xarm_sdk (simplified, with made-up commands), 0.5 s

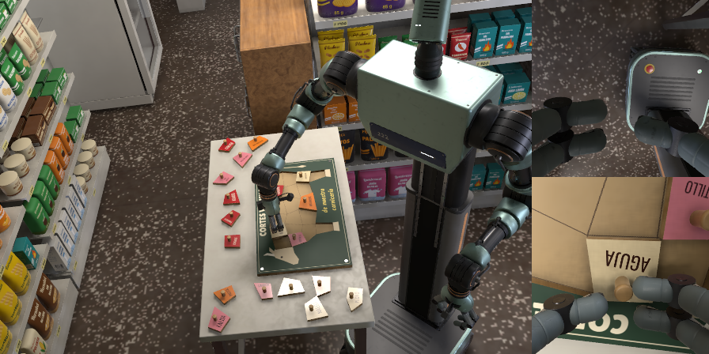R 274 -412 863, 3 5 -100, 51 86 6, 17, tips 0 -17 129, 12 16 131, -12 16 131. L 248 258 899, 0 0 -100, 0 -100 0, 18, tips 0 18 129, 12 -17 131, -12 -17 131. Base. Camera 1115 555 2375, -47 -54 -70, -67 74 -12
right.set_servo_cartesian([273.8, -412.1, 862.8, 176.5, -0.1, 149.0])
right.set_gripper_position(111)
right.move_thumb(0.0, -17.3, 129.5)
right.move_index(11.5, 16.2, 131.0)
right.move_middle(-11.5, 16.4, 131.0)
left.set_servo_cartesian([248.3, 257.6, 899.5, -179.8, 0.0, -0.1])
left.set_gripper_position(120)
left.move_thumb(0.0, 18.1, 129.5)
left.move_index(11.5, -16.8, 130.5)
left.move_middle(-11.5, -16.8, 130.5)
base.move(0.0, 0.0, 0.0)

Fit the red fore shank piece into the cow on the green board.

right.set_servo_cartesian([290.7, -481.0, 879.3, 177.3, 0.3, 157.6])
right.set_gripper_position(116)
right.move_thumb(0.0, -17.7, 129.5)
right.move_index(11.5, 16.6, 131.3)
right.move_middle(-11.5, 16.7, 131.0)
left.set_servo_cartesian([248.4, 257.5, 899.5, -179.8, 0.0, -0.1])
left.set_gripper_position(123)
left.move_thumb(0.0, 18.0, 129.4)
left.move_index(11.5, -17.1, 130.7)
left.move_middle(-11.5, -17.1, 130.7)
